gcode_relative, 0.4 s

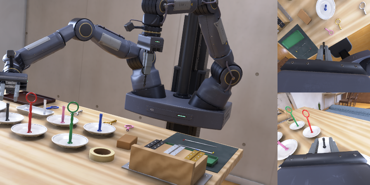R 718 -422 883, 75 54 -38, 58 -81 1, 34. L 517 -9 1024, 0 0 -100, -71 -70 0, 4. Camera 1753 424 1223, -92 -34 -21, -36 92 12

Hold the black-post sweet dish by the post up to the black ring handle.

T1 G91 G1 X19.8 Y15.2 Z-24.1 A0.1 B0.0 C0.1 S26.1
T2 G91 G1 X0.0 Y0.0 Z0.0 A0.0 B0.0 C0.0 S0.0
